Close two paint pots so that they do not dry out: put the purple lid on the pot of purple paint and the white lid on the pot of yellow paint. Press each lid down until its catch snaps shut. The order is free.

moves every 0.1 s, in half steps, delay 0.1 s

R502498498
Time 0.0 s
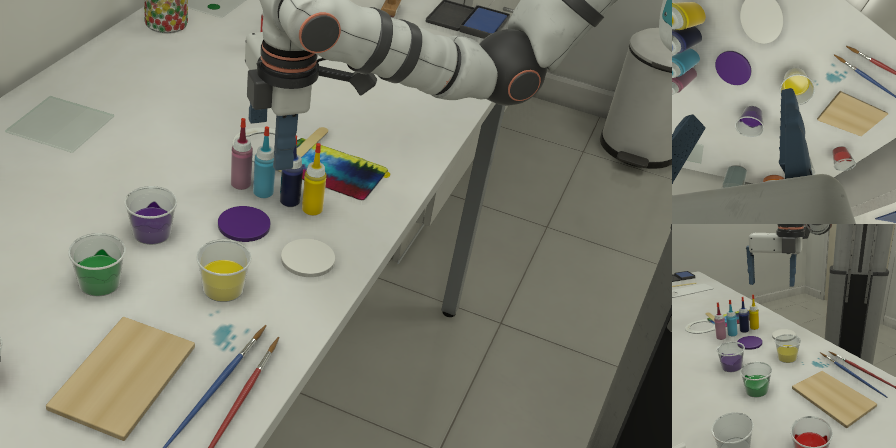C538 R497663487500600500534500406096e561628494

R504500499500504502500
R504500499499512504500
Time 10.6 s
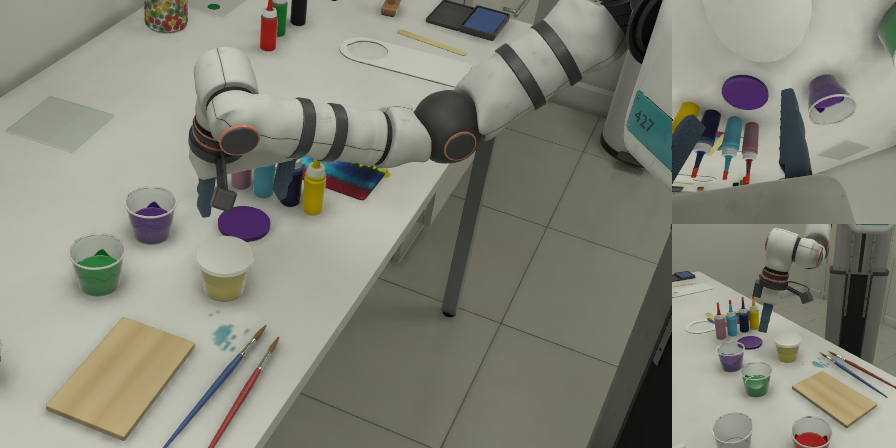C538 R475689499490597522409500459096e546648492

R505534566507524504500
R506534548506520501500
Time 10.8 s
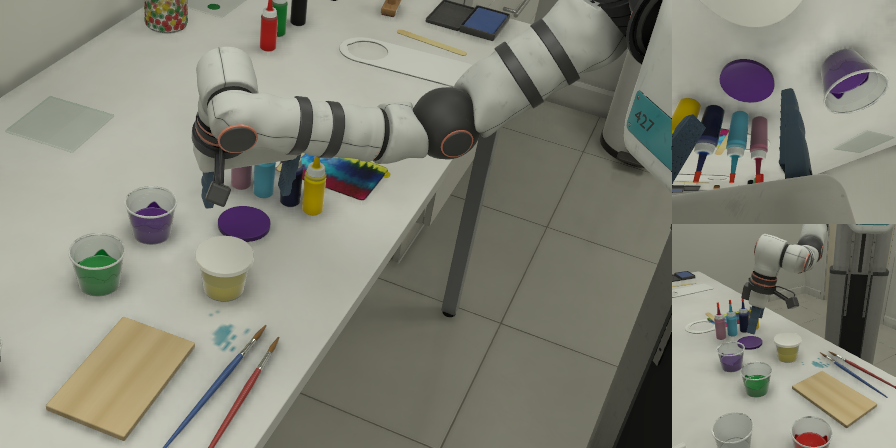C538 R475693507491596525405500467096e546649496

R506528530504514501500
R503520515504508503500
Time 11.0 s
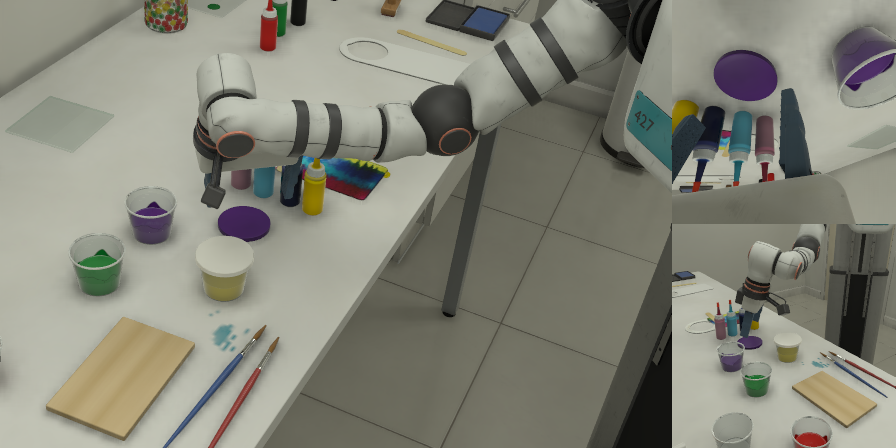C538 R475697511493596527404500473096e546650498

R503510505
hold
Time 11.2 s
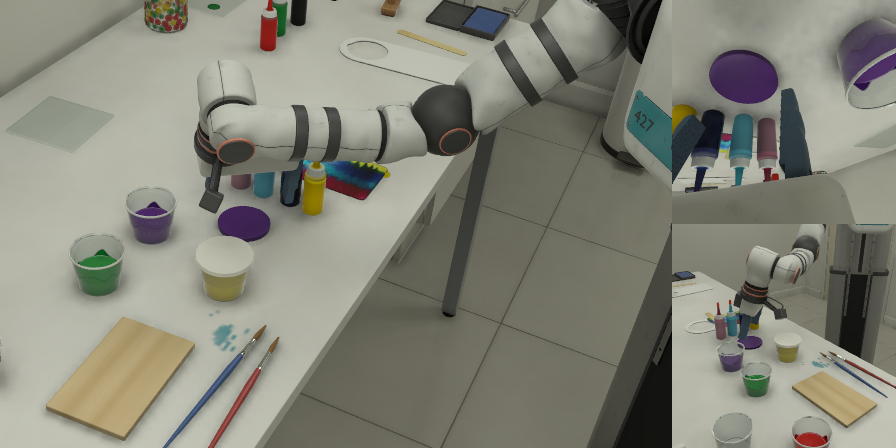C538 R475698512492596528403500474096e547650498

R502498498500500500500
hold
R502500498
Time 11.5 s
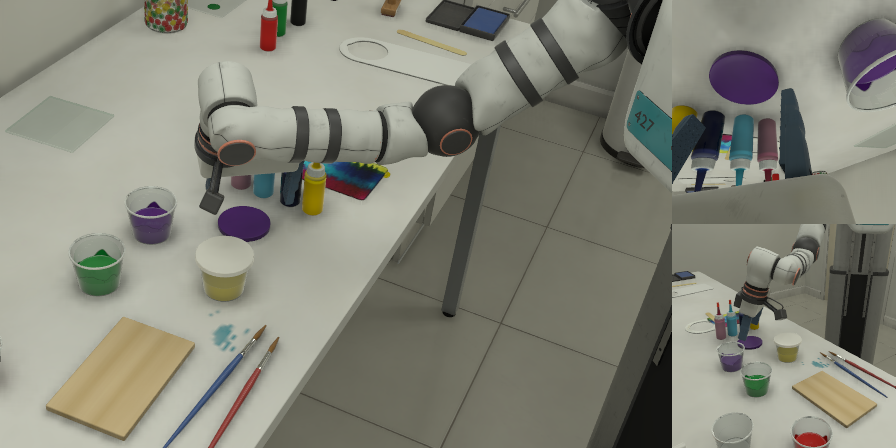C538 R475699512492596528403500474096e547650498

R502516498
R503532496
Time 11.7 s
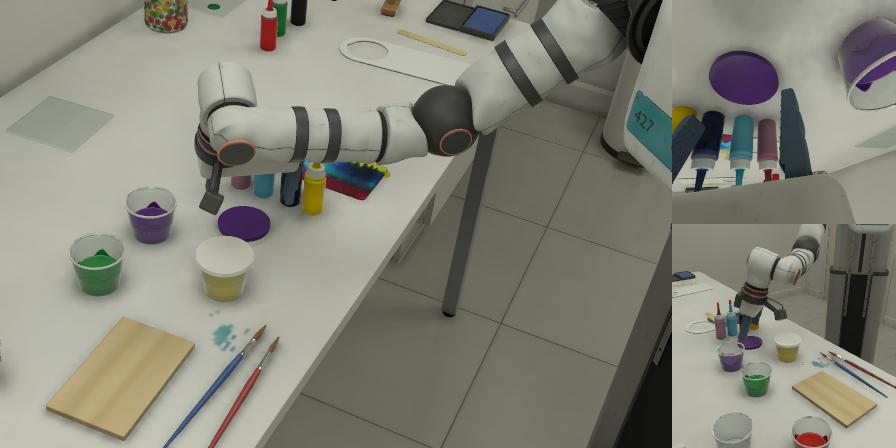C538 R475700512492596528403500474096e547650498

R503532496
R503526496
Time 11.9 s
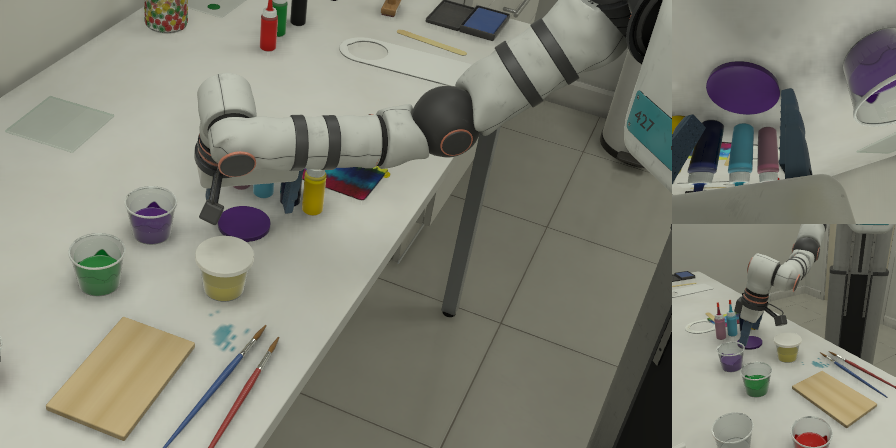C538 R475704512492596528403500474096e547650497

R503516496
R502506498
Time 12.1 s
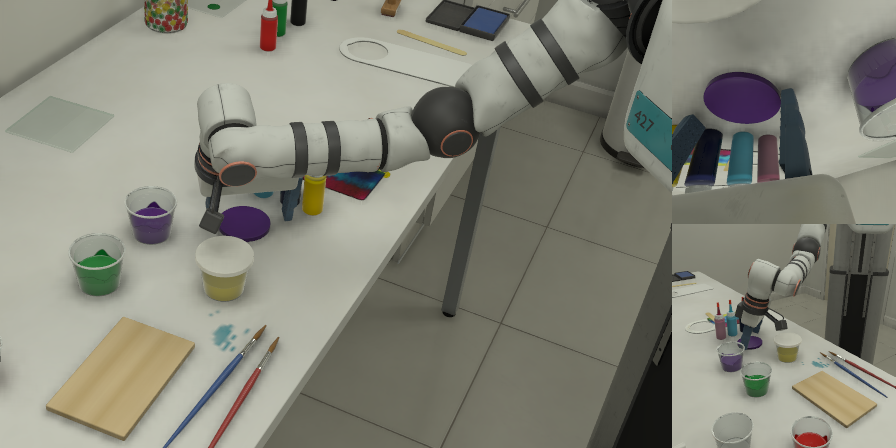C538 R475706511492596528403500474096e547650497

hold
hold
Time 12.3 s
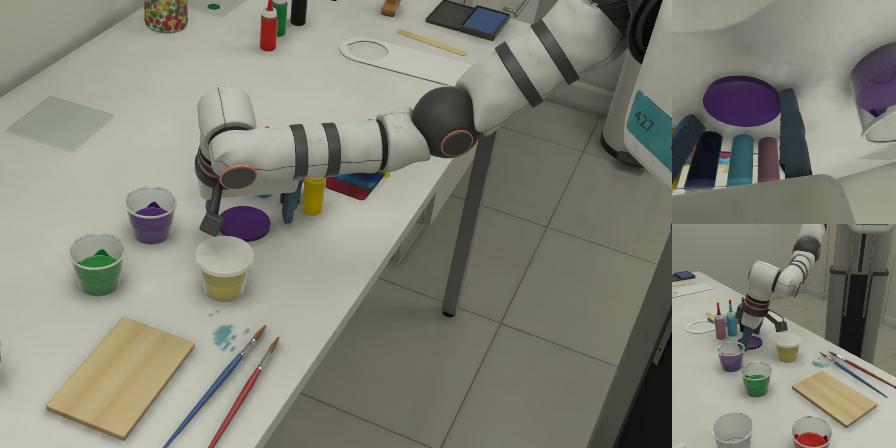C538 R475707511492596528403500474096e547650497

R502498498500500500460
R502498498500500500460
R502498498500500500460
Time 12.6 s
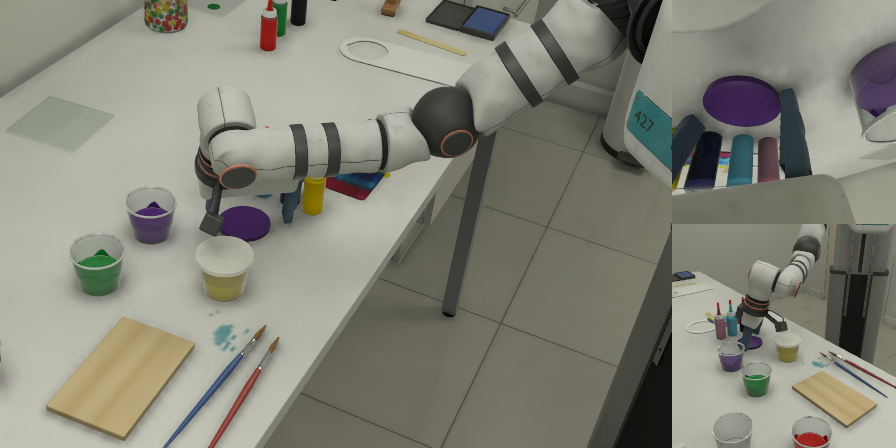C538 R475707511492596528403500474088e547650497

R502498498500500500460
R502498498500500500490
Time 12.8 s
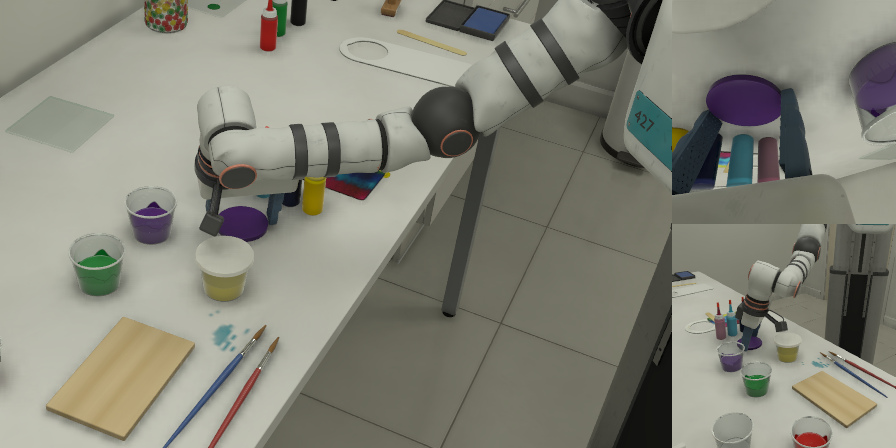C538 R475707511493596528403500474074e547650497

R502496500500500500490
R502492500500500500490
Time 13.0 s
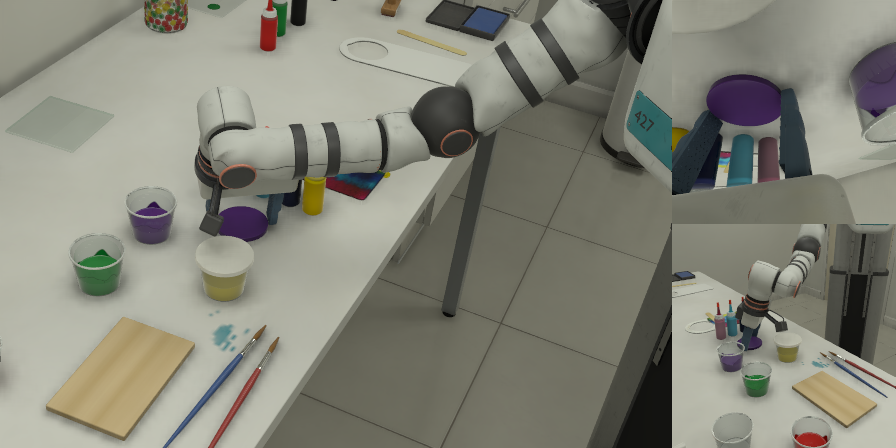C538 R476707511493596528403500474074e547650497

R502486498
R502482498
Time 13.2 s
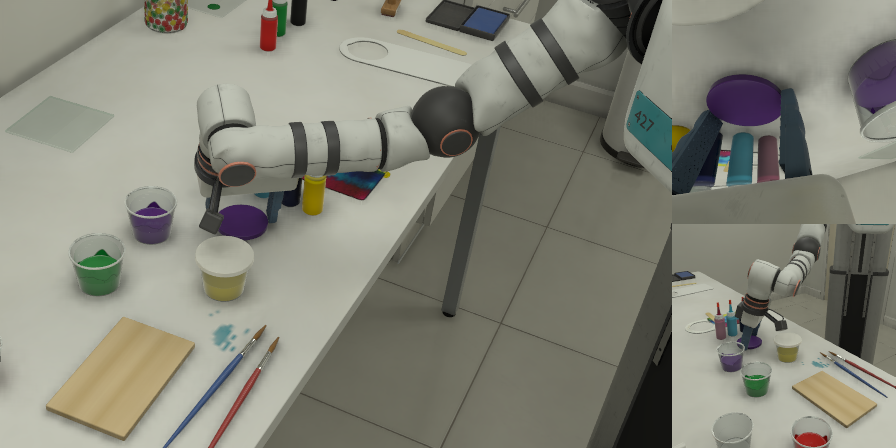C538 R475705511493596528403500474074e547650497

R502478498
R502478498
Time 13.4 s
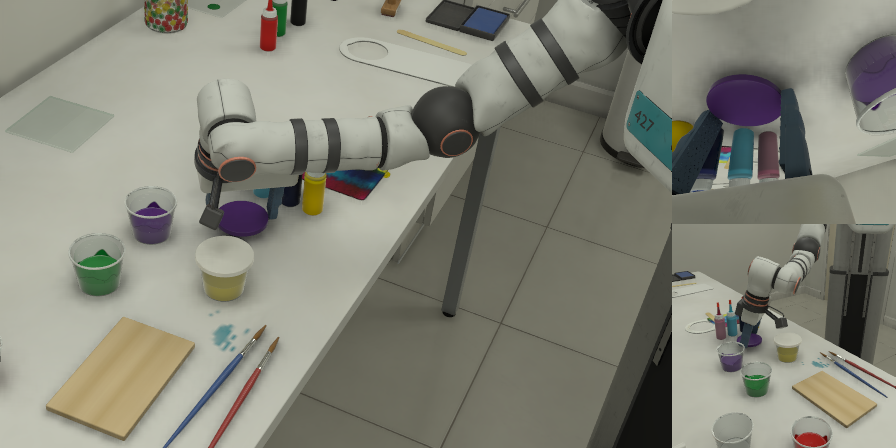C538 R475703511493596528403500474074e547650497

R500480500
R500480500
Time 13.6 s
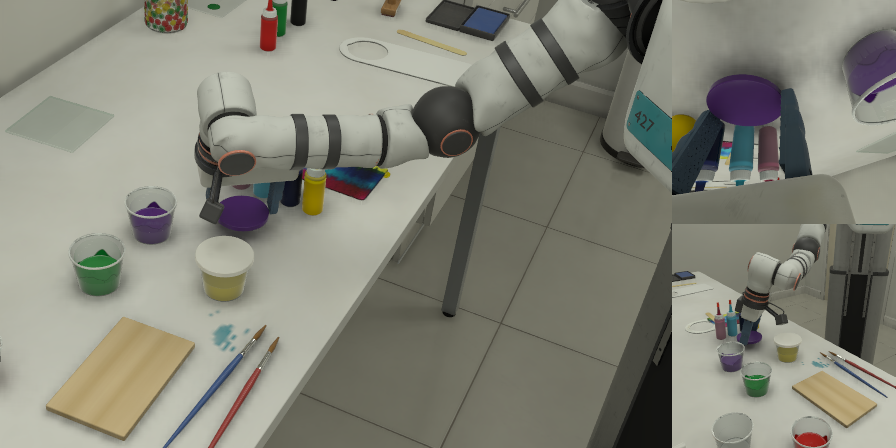C538 R475701511493596528403500474074e547650498

R500478498
R500478498
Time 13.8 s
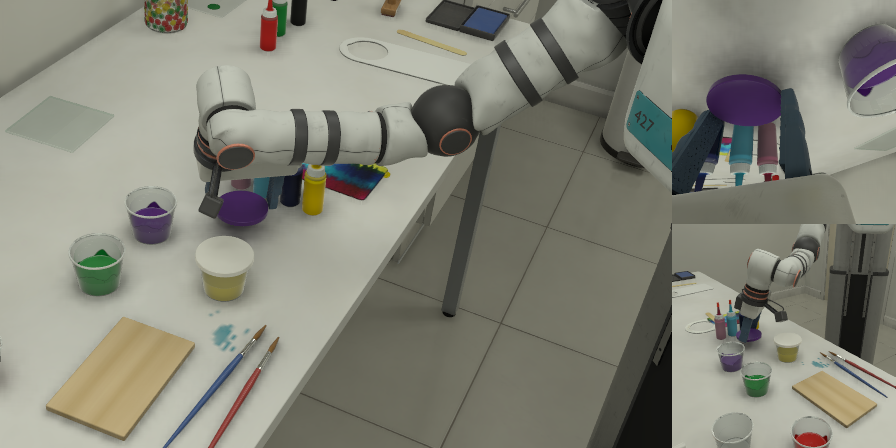C538 R475699511493596528403500474074e546650498

R498480498
R499480496
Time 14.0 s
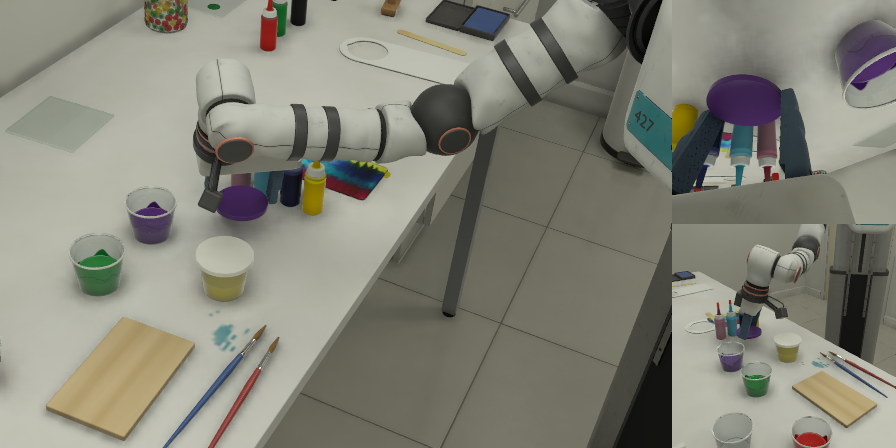C538 R475697511493596528403500474074e546649498

R499480496500496500500
R497480495500490500500
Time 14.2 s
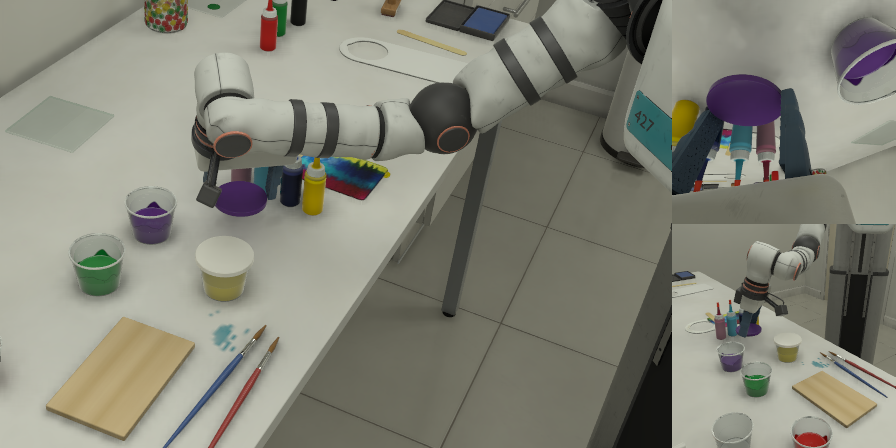C538 R474694511492596528404500473074e546649497

R495480495502478500500
R493482494502468500500
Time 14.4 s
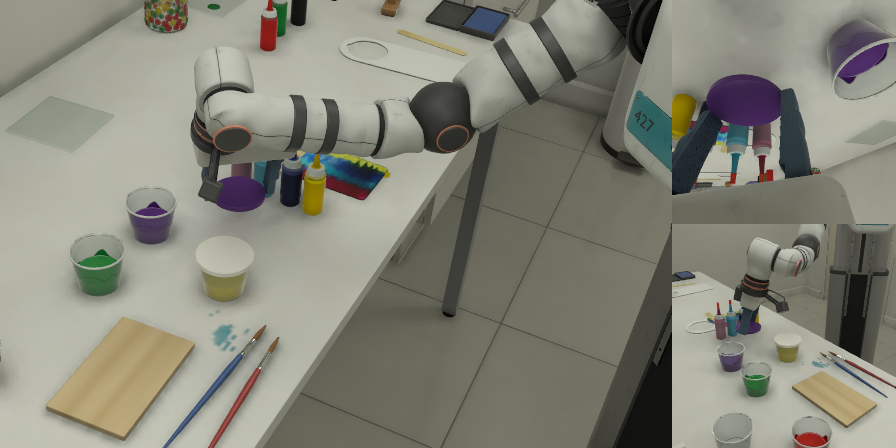C538 R474692510490596528406500465074e546649497

R493482492500466500500
R491484492500466500500
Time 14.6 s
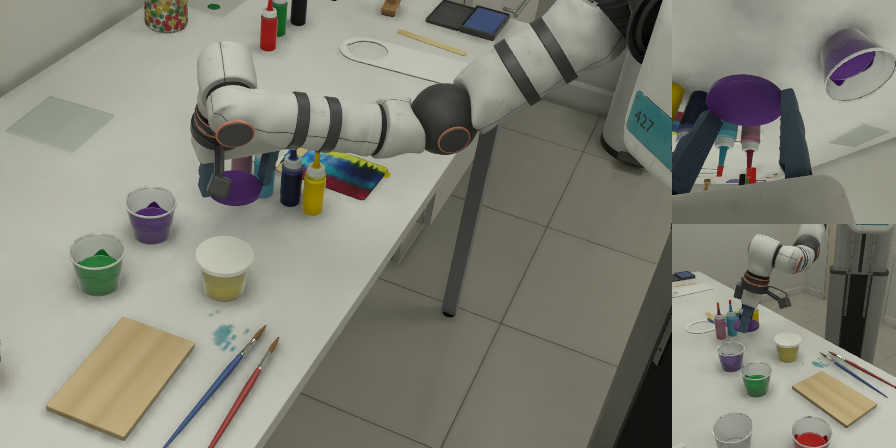C538 R472690509487596526412500453074e546649498

R489486492500464502500
R488486489500464502500
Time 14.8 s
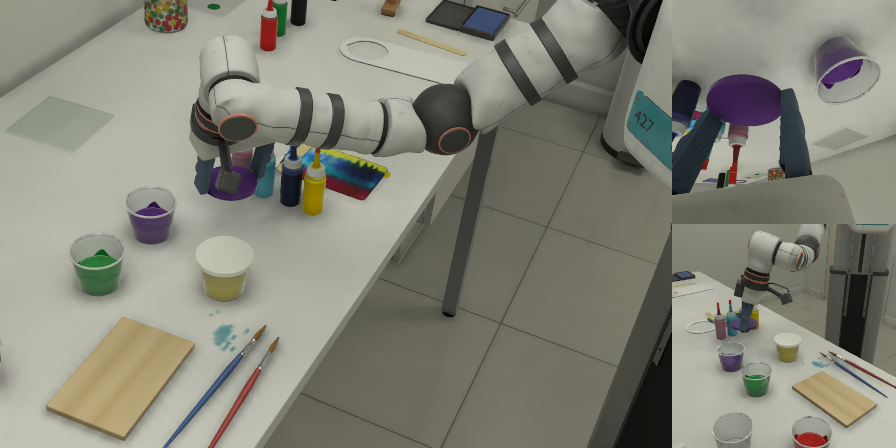C538 R471689509483596524419500441074e547650498

R486486489500466500500
R484488488500466500500
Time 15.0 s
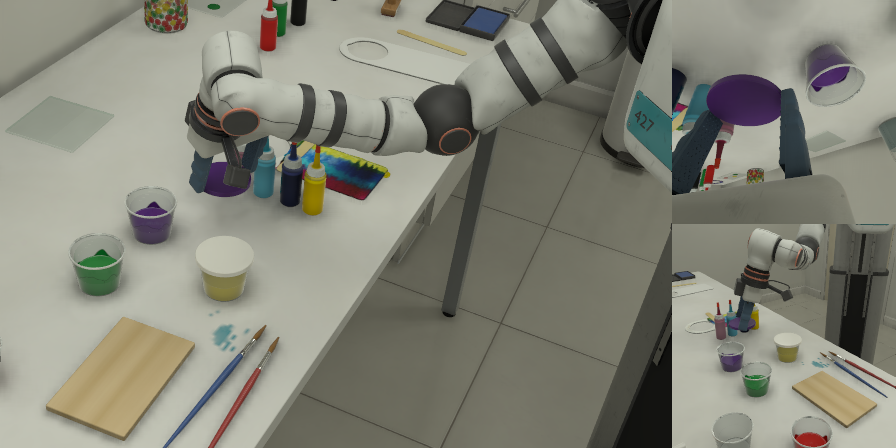C538 R469688507480596521428500431074e546649498

R484492487500464502500
R486492487500464502500
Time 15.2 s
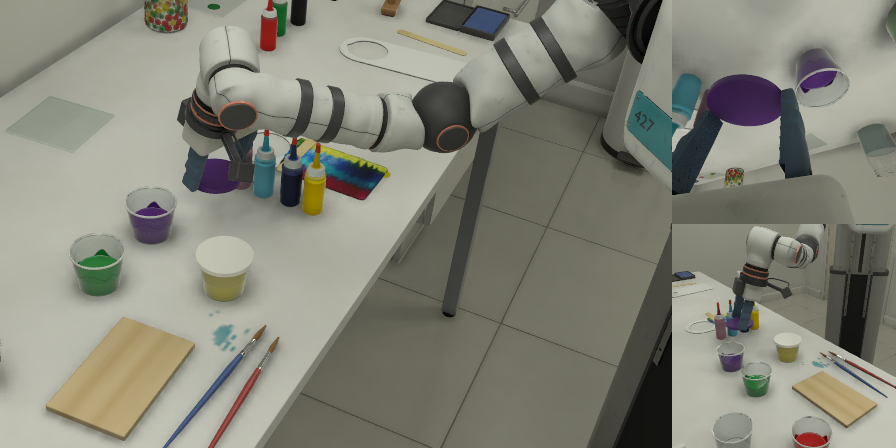C538 R467687506477596518439500421074e546649498

R486492487500466500500
R487494485500466500500
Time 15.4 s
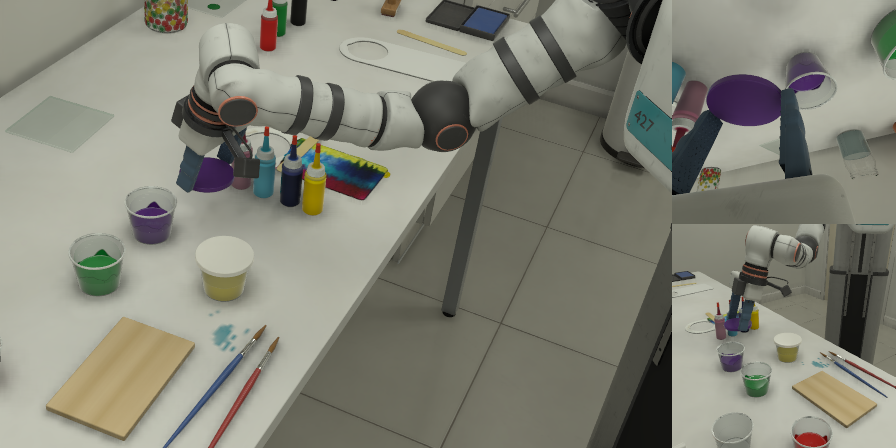C538 R465686505475596514450500413074e545648499

R485496485500464500500
R484496487500464502500
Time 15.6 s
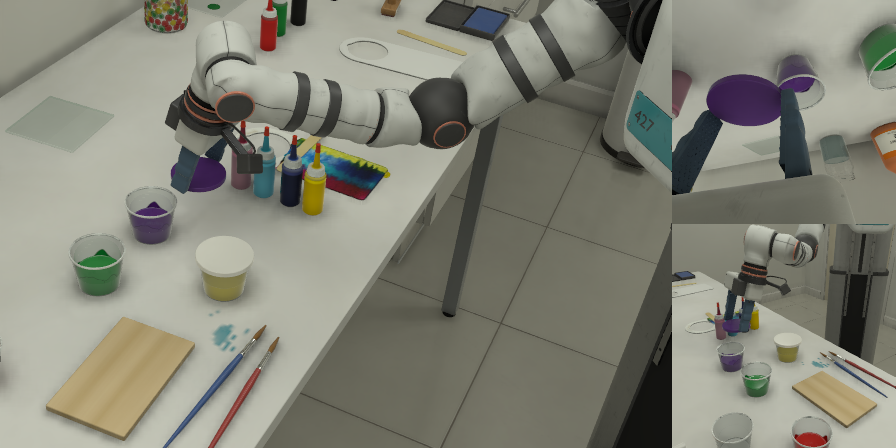C538 R463686503473596511463500407074e544647499

R487496485500466502500
R487496485502466502500
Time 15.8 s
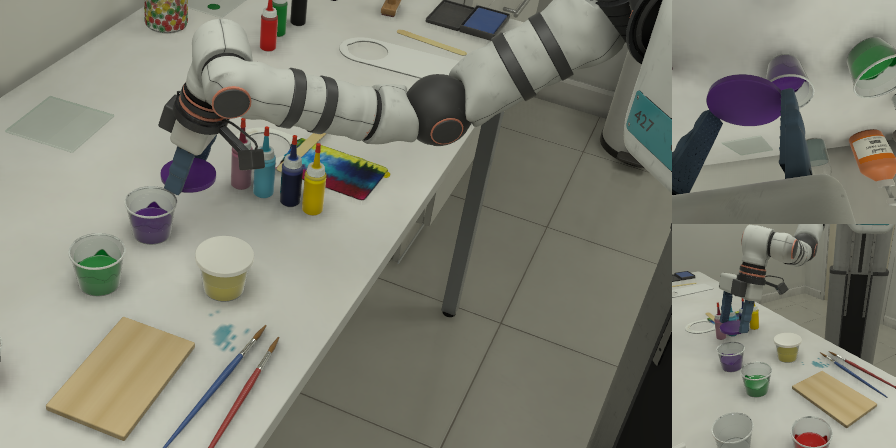C538 R462686502472596507476500403074e544646499

R484498487502466500500
R484498487500466500500
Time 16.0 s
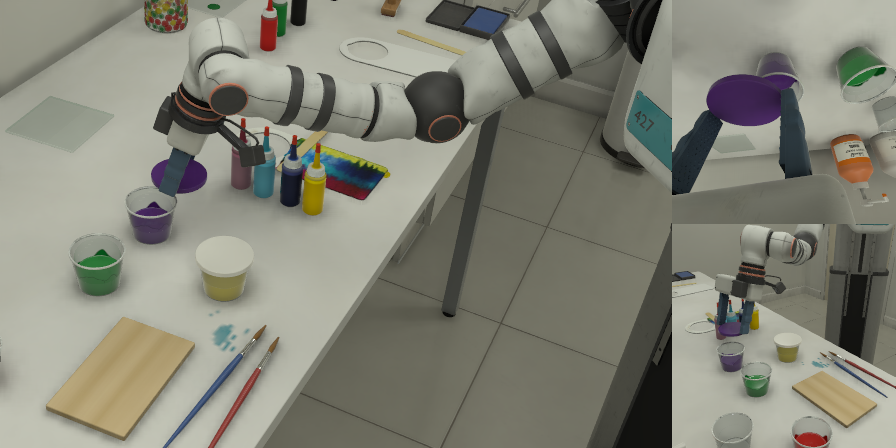C538 R460686500471596503490500401074e542645498

R487498485500466500500
R489500485500466502500
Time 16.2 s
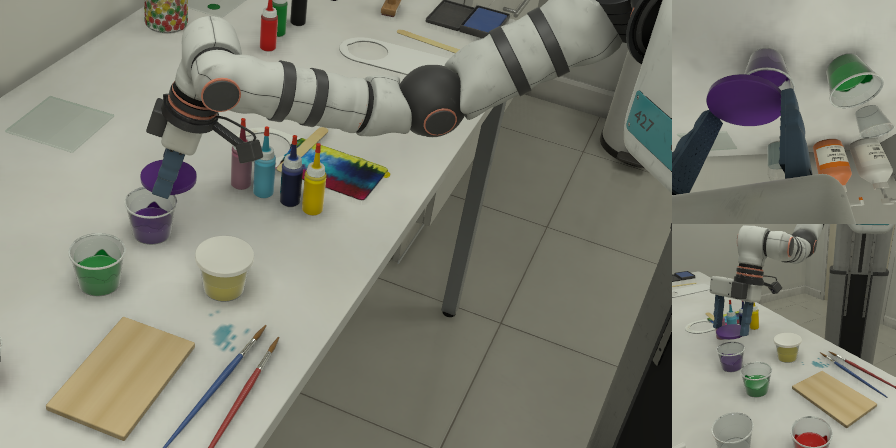C538 R458686499471596499503500400074e541643498

R490498488500470502500
R492498490500474500500
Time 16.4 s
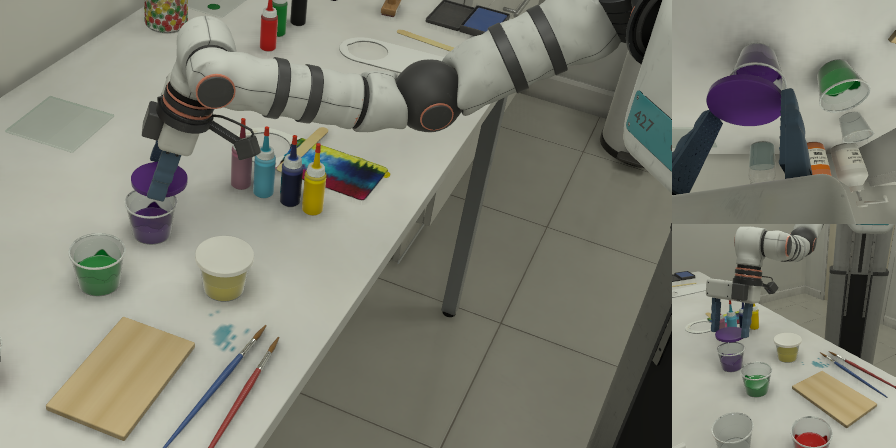C538 R456686497471596495516500401074e540641498

R493498492500482500500
R497500495500490500500
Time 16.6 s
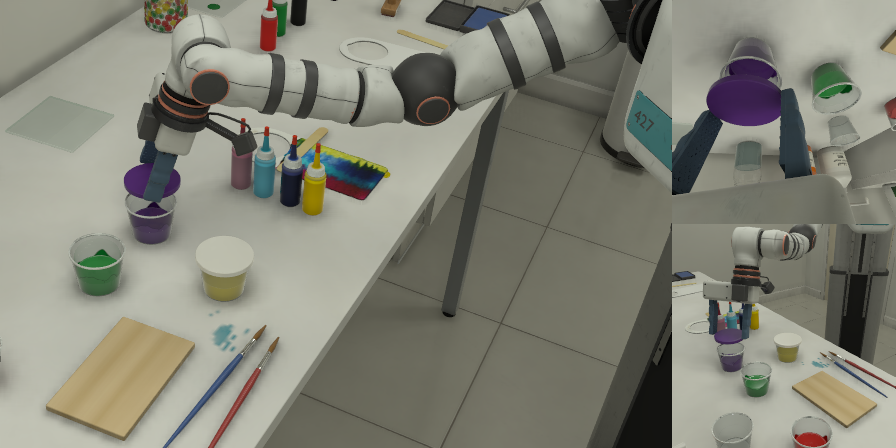C538 R455686497472596493523500403074e539639498

hold
R502498498500498502500
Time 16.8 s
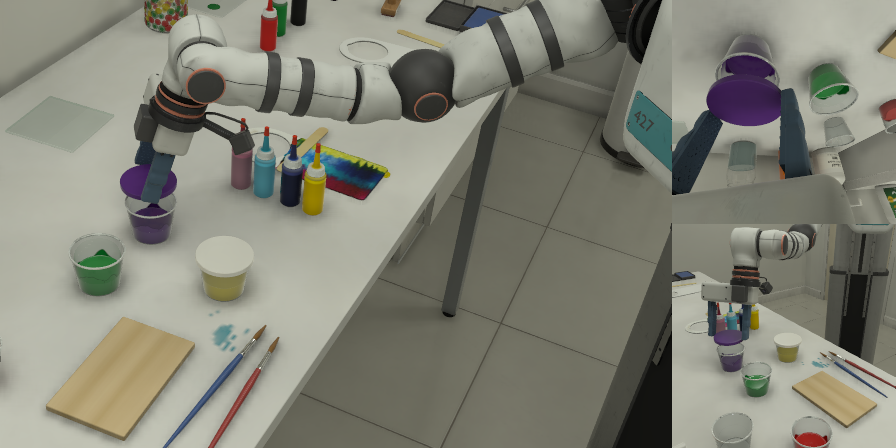C538 R455686496472596493525500403074e538638498

hold
R504498499500500500500
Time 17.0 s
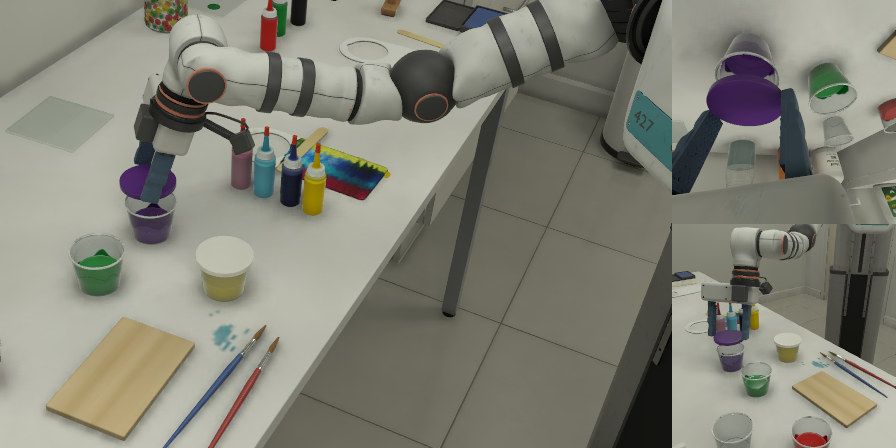C538 R455686496472596492526500403074e538639498

hold
R502502498
R508520500498500508500
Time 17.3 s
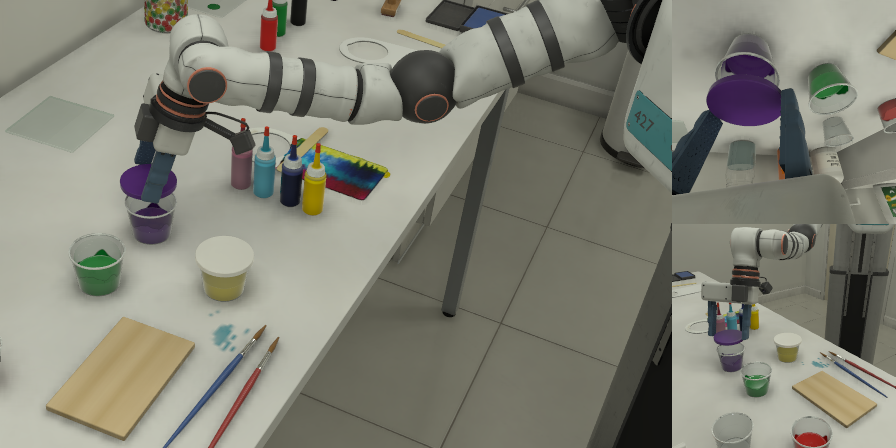C538 R455686496472596492526500403074e538639498

R514534501497500516500
R510528502495500513500
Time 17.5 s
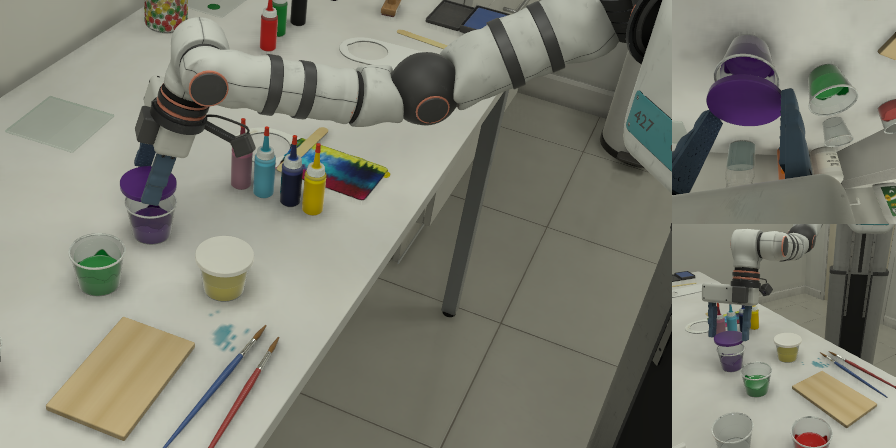C538 R456689496468594492526500403074e543645500

R504516501496500507500
R496508497
